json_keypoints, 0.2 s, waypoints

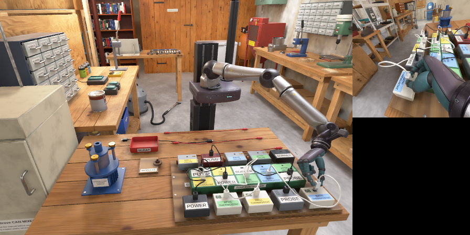R 786 189 89, 71 -10 -70, -10 -99 4, 5, tips 15 32 124, 16 60 125, 7 45 62, -10 42 56, -22 42 51. Base. Camera 1284 -422 670, -88 14 -45, 16 99 -1
{"arm": {"points": [700.8, 201.4, 172.8, 786.8, 201.3, 88.2, 784.2, 176.5, 89.3], "thumb": [15.0, 32.4, 123.8], "index": [15.5, 60.0, 125.2], "middle": [6.8, 44.8, 62.5], "ring": [-10.1, 42.4, 55.9], "little": [-22.0, 42.1, 50.8]}, "base": [0.0, 0.0, 0.000]}

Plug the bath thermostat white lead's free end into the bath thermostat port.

{"arm": {"points": [700.3, 201.2, 163.6, 786.1, 198.6, 79.2, 784.1, 178.7, 80.0], "thumb": [16.4, 45.8, 119.5], "index": [17.6, 46.0, 120.4], "middle": [6.7, 44.8, 62.4], "ring": [-10.2, 42.6, 55.7], "little": [-21.6, 42.1, 50.6]}, "base": [0.1, -0.1, 0.000]}
